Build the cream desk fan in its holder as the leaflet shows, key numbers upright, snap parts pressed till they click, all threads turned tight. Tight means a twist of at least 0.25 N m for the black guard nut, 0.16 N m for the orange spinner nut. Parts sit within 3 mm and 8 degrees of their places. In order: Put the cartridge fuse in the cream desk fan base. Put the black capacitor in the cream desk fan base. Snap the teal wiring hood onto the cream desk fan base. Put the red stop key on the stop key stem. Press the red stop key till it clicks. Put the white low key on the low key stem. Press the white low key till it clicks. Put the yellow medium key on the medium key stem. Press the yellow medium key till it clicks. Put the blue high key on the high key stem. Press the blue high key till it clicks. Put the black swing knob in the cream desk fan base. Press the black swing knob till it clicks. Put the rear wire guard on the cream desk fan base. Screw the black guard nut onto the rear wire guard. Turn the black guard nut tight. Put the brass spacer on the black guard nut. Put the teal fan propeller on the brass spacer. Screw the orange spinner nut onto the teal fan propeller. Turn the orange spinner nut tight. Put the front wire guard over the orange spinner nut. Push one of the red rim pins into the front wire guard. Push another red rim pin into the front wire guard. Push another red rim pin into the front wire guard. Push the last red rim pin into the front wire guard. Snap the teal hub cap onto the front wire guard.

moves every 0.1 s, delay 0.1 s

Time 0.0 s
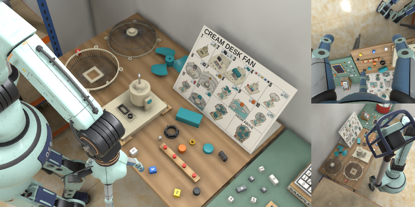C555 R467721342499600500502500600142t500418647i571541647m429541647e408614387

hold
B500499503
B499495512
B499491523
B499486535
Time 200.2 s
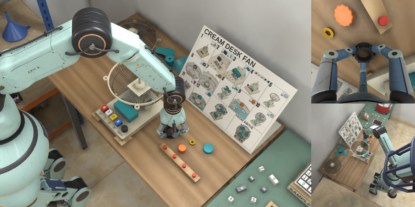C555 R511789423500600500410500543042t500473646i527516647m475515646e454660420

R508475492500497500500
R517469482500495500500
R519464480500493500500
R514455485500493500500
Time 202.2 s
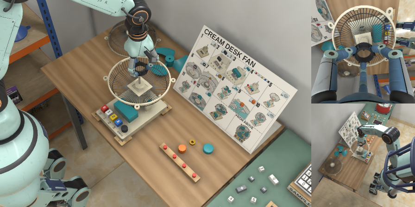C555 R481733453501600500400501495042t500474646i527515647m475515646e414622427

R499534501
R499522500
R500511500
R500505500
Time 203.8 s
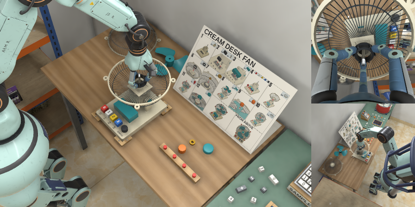C555 R481750454500600500400500493042t500474646i527516647m475515646e422628431

R501504501
R500504501
R500504500
R500504500t501518493i470483483m526489488
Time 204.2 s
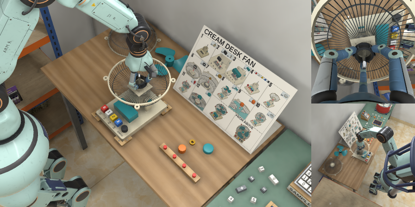C555 R481752455500600500400500493042t500474646i527516647m475515646e423629431

R500504500
R500504500
R500504500
R500504500
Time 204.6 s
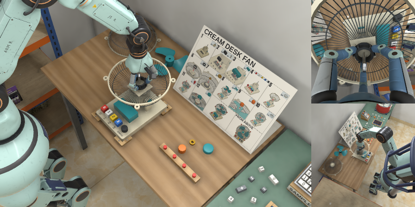C555 R481754455500600500400500493042t500474646i527515647m475515646e424629432

R500503500
R500502500
R500502500
R500502500
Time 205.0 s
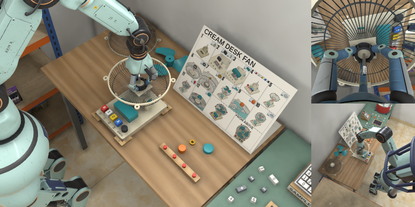C555 R481755455500600500400500493042t500473646i527515647m475515646e425630432

R500500500
Rt501518492i471484484
hold
Rt501518492i470484483
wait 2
R500500499501524499500
R500500499501549499500
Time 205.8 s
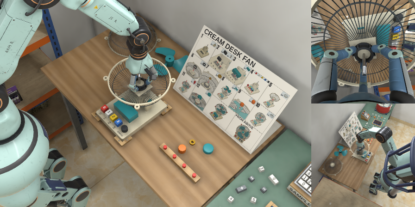C555 R481755455500600499400499493042t500473646i527515647m475515646e425630432

R500500499501558499500
R500500499501557500500
R499500499501558500500
R499500499501557499500
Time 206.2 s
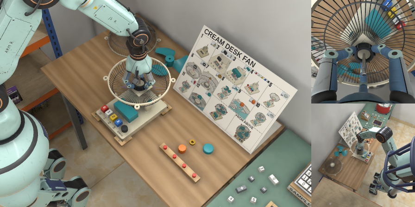C555 R481755454500600500426500567042t500473646i528515647m475515646e425630432

R499500499501559499500
R499500500501558499500
R499500500500558500500t501518492i470486483m525488488
R499500500500559500500
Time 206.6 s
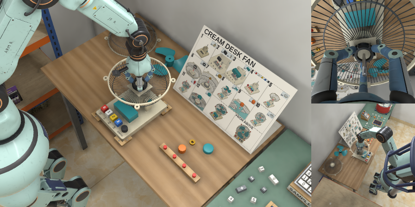C555 R481755454500600500503500600042t500473646i528515647m475516646e424629432

R499500500500557499500
R499500501500558500500
R500500501500558500500
R500500501500558500500t501517493i468485481
